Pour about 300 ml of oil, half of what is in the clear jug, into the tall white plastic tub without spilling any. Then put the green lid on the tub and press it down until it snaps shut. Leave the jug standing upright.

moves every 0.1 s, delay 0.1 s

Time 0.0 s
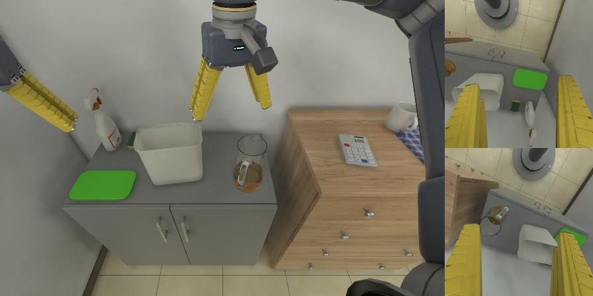C545 R505560336500600500405500469110e589516349 L412563320500600500405500469110e348520264

hold
L503502498499500498500
L507505495498501496488
L514512491495501492500
L522520488492501487474
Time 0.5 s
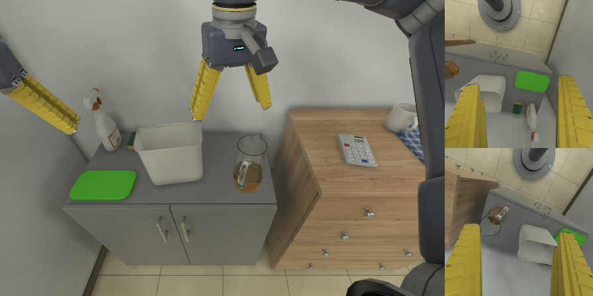C545 R505560336500600500405500469110e589516349 L415565318506600497405505469103e347523265

L532529486489500482500
L540535485487499478478
L545539487486496475500
L546541491486493474477
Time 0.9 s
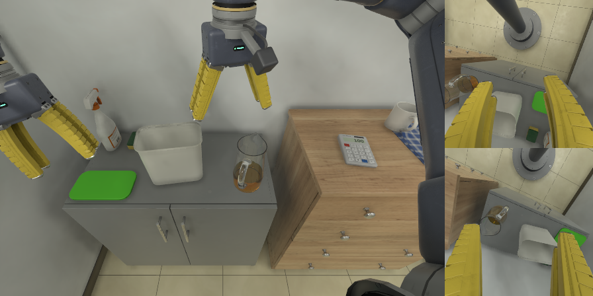C545 R505560336500600500405500469110e589516349 L431578312534592481410526465070e346540269

L547543498486490474500
L547542504487487475477
L547543509486485477500
L546542513486483478476e510560502
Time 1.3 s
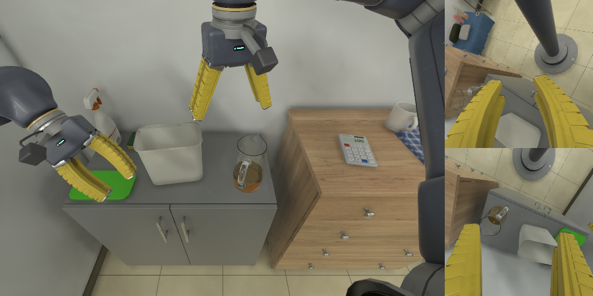C545 R501564333500600500405500470110e585520345 L448602311569567473433546442040e343570270

L546541518486482479500e513559501
L545541521485481481476
L544540524484481482500
L544539527484480483487
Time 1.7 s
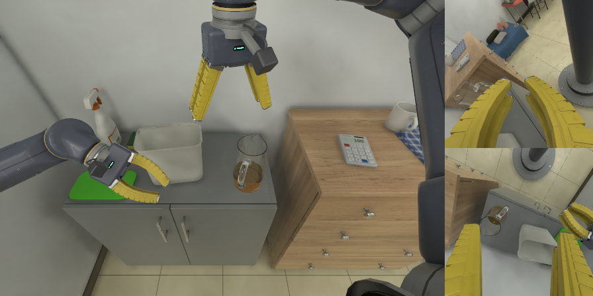C545 R505560336500600500405500469110e589516349 L469612321588544480460545420014e354590274

L543538529484481484500
L543537530482482485500
L544536532481484485500
L543534533480485485500
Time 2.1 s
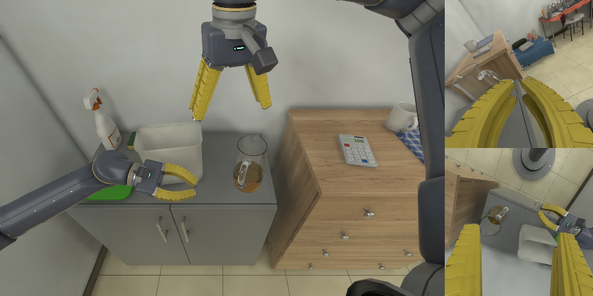C545 R505560336500600500405500469110e589516349 L486627334598520494489528405009e369613275

L540530531481488487500
L534524527483491489500
L526517521487494491500
L518512514491497494500
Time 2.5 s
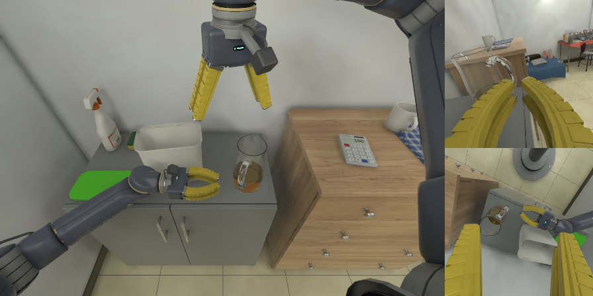C545 R505560336500600500405500469110e589516349 L500637345600503504504505400009e386629276

L510507508495498497500
hold
hold
L500500500500500500500
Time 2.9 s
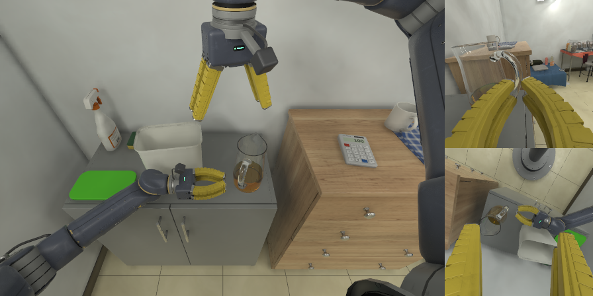C545 R505560336500600500405500469110e589516349 L503639347600500505505500400009e389631277

hold
hold
L502500500e499498502
L506500500e502498504
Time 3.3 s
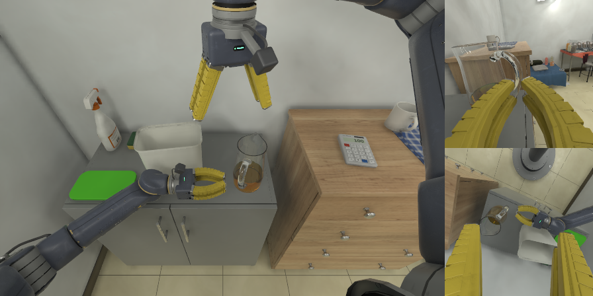C545 R505560336500600500405500469110e589516349 L503639347600500505505500400009e389631277

L512499501
L517500501
L521500500500499500500
L523500499500497500500
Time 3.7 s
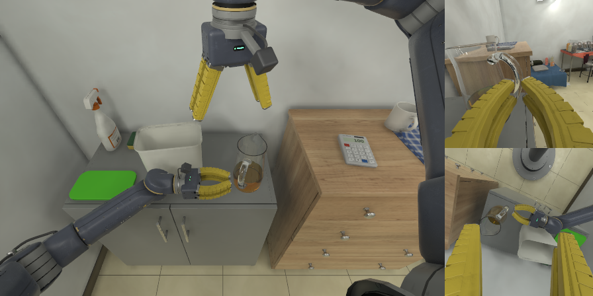C545 R505560336500600500405500469110e589516349 L511639347600500506506500400009e393632279

L524500497500494500500
L523500496500490500500
L523501495500487500500
L524501495500485500500
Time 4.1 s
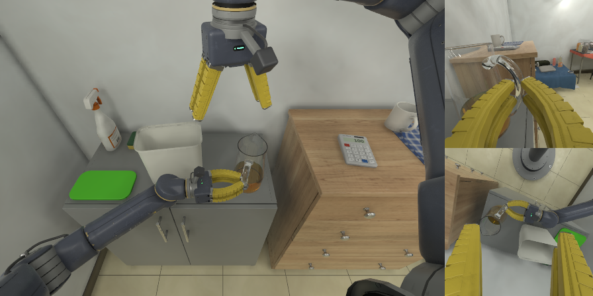C545 R505560336500600500405500469110e589516349 L520639345598500521521500402009e397635277

L525501497500485500497
L525500498500487500500
L525499500500489500506
L525499503500492500500
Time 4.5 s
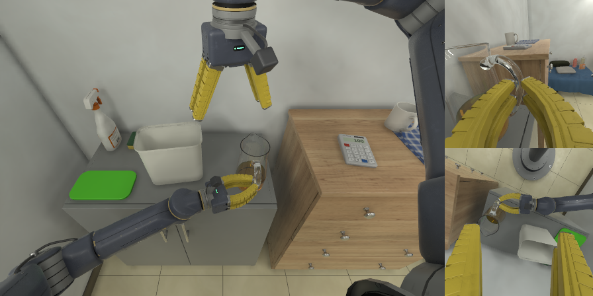C545 R505560336500600500405500469110e589516349 L529639345593500537537500407007e399634281

L524500505500494500500
L522500506
L517500505499498500500
L512500505500499500510
